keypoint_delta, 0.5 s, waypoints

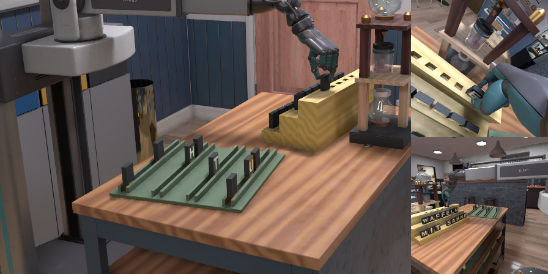R 309 484 1863, -2 100 2, 81 3 -59, 6, tips 15 30 122, 16 69 123, 7 33 78, -8 29 72, -18 30 63. Camera 664, -2 33 94, 100 5 0

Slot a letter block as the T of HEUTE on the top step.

R493468492493499509506499492t500493500i500503500m499503509r499502505l500502507
